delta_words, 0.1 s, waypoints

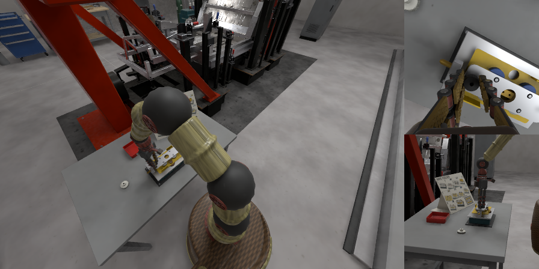R -298 791 419, 0 100 0, 26 0 97, 26. Base. Camera 923, 0 77 63, 100 0 0

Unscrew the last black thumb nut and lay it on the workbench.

R up 1 near 1 ccw 1 close 7 B500500500
